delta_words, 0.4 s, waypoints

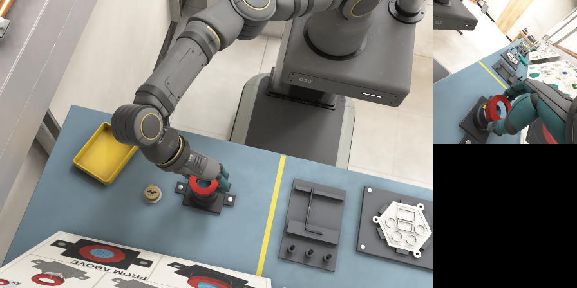R -2 849 314, 0 100 0, 95 0 -30, 48, tips 13 8 105, 19 68 105, 3 68 106. Base. Camera 929, 2 91 42, 100 -2 0

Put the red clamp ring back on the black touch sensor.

R right 1 down 12 near 2 ccw 1 close 15t502521497i498487498m500491498
